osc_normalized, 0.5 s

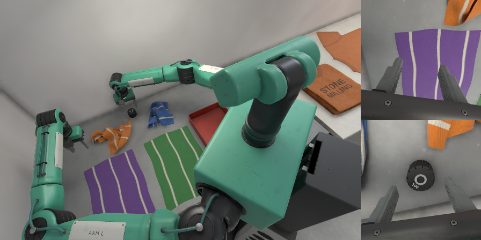R 779 -140 77, 0 -1 -100, 61 79 0, 71. L 712 218 215, 0 0 -100, -68 -73 0, 55. Base. Camera 51 301 957, 37 -46 -80, -85 -53 -9

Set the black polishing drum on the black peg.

[0.001, -0.006, -0.238, 0.000, 0.000, 0.000, -0.24, 0.000, 0.000, 0.000, 0.000, 0.000, 0.000, 0.00, 0.000, 0.000, 0.000]
